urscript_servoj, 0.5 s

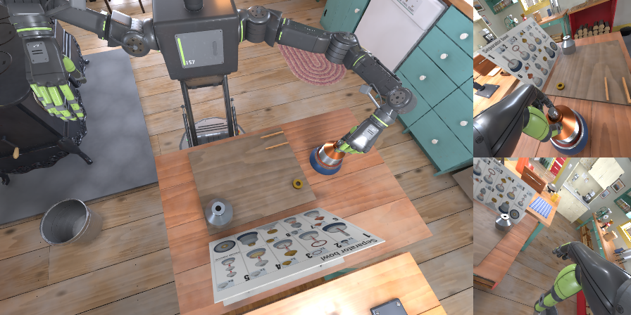R joints 8 121 30 111 -66 79 -146, 369 -324 383, 0 0 -100, 100 0 0, 96, tips 15 -12 123, 21 106 124, 4 106 125, -13 107 122, -28 104 102. L joints 83 63 -73 58 119 -84 -47, 513 427 133, -19 -19 -96, -70 71 0, 16, tips 16 -24 124, 16 -65 126, 7 -45 63, -10 -43 56, -22 -42 51. Torso joints 400. Base. Camera 825 -18 827, -43 10 -90, 19 98 1
servoj([0.1341, 2.1032, 0.5309, 1.9394, -1.1511, 1.3712, -2.5449]) # right
rq_move(0) # right
set_thumb([0.015, -0.012, 0.123]) # right
set_index([0.021, 0.106, 0.124]) # right
set_middle([0.004, 0.106, 0.125]) # right
set_ring([-0.013, 0.107, 0.122]) # right
set_little([-0.028, 0.104, 0.102]) # right
servoj([1.4442, 1.1065, -1.2707, 1.0067, 2.0805, -1.4654, -0.8127]) # left
rq_move(213) # left
set_thumb([0.016, -0.024, 0.124]) # left
set_index([0.016, -0.065, 0.126]) # left
set_middle([0.007, -0.045, 0.063]) # left
set_ring([-0.010, -0.043, 0.056]) # left
set_little([-0.022, -0.042, 0.051]) # left
set_torso([0.400])
set_base([0.000, 0.000, 0.0000])

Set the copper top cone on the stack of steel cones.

servoj([1.4381, 1.1060, -1.2696, 1.0060, 2.0811, -1.4606, -0.8170]) # left
rq_move(149) # left
set_thumb([0.015, -0.007, 0.126]) # left
set_index([0.017, -0.088, 0.128]) # left
set_middle([0.005, -0.059, 0.111]) # left
set_ring([-0.010, -0.041, 0.060]) # left
set_little([-0.021, -0.041, 0.051]) # left
set_base([0.000, 0.000, 0.0001])
